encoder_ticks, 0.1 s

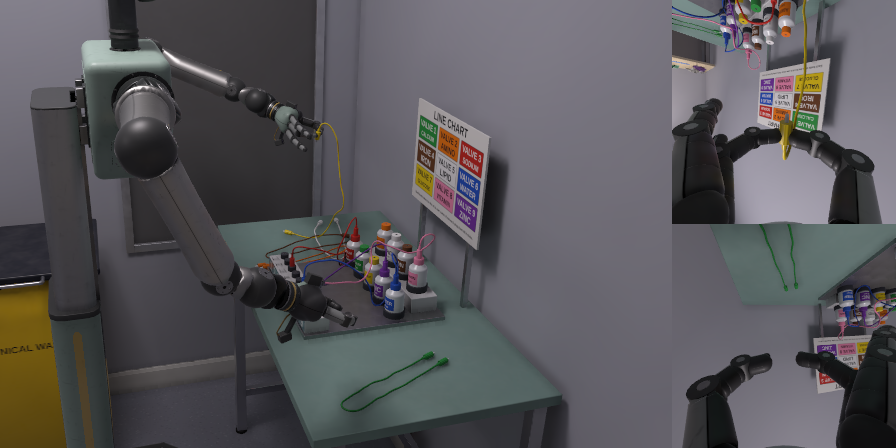R joints 40 102 -106 113 35 5 -16, 422 -504 228, 86 20 -47, -23 97 -1, 24, tips 0 -22 129, 23 99 132, 0 20 131, -23 102 129. L joints 74 81 -96 108 -3 19 -16, 607 273 377, 63 -71 -31, 75 66 0, 6, tips 0 14 129, 23 -76 146, 0 -10 131, -23 -76 146. Torso joints 928. Base. Camera -59 -1771 993, 31 87 -39, 95 -32 3
2501,3212,844,3328,2450,2105,1867,24,0,-22,129,23,99,132,0,20,131,-23,102,129,2892,2973,960,3281,2014,2259,1865,6,0,14,129,23,-76,146,0,-10,131,-23,-76,146,928,0,0,2048

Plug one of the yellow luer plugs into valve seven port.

2502,3215,845,3330,2448,2105,1867,24,0,-21,129,23,103,128,0,20,131,-23,102,130,2927,2940,962,3247,2040,2291,1898,0,0,6,124,23,-77,145,0,3,123,-23,-77,145,927,0,0,2048
